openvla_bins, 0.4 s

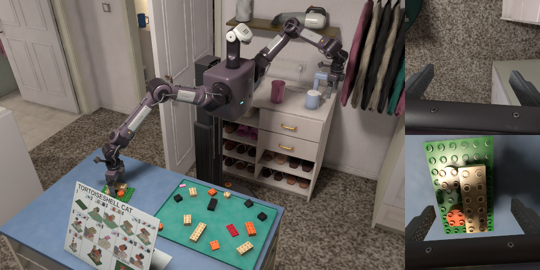R -414 249 1682, 3 82 57, 21 -56 80, 110. L 715 -238 1888, 3 82 57, 57 -48 67, 110. Base. Camera 2036, -3 -82 -57

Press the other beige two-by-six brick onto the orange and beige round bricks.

180 144 96 127 135 132 255 128 128 128 128 128 128 255 128 128 128
